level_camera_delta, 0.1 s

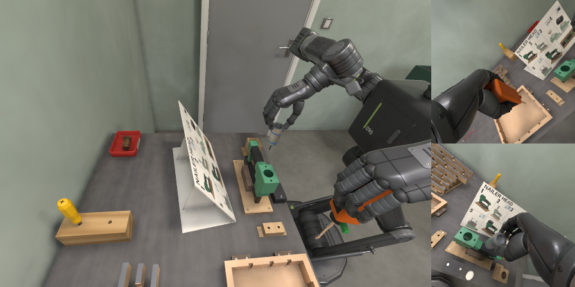R 219 335 467, -1 100 1, -100 -1 -9, 29, tips 15 23 124, 21 69 126, 4 66 125, -13 62 122, -28 64 109. L 257 257 170, 1 100 0, 100 -1 -10, 36, tips 15 -21 125, 22 -71 125, 4 -72 126, -12 -65 122, -28 -68 109. Base. Camera 675, 6 67 74, 100 -8 0

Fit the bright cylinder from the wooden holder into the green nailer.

R496515453499500501485t500510498i500492498m500497499r500500500l500500500 L500499500500500500485t505460485i499525492m500516495r500500500l500500500 B500500500
